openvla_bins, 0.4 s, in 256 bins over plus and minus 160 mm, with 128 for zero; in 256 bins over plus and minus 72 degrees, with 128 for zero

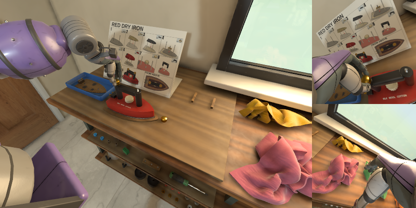R 382 142 200, 0 73 68, 65 -52 55, 96, tips 15 -12 123, 21 106 124, 4 106 125, -13 107 122. L -158 -93 554, -1 73 68, -19 67 -72, 17, tips 15 -30 124, 24 -63 125, 6 -62 125, -10 -41 58. Base. Head 41 43. Camera 458, 0 -73 -68

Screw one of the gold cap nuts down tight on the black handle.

128 128 128 128 128 128 255 128 128 128 128 128 128 128 128 128 128 128 128 129 128 128 128 183 179 7 128 128 128 128 128 128 128 128 128 128 128 128 128 128 128 128 128
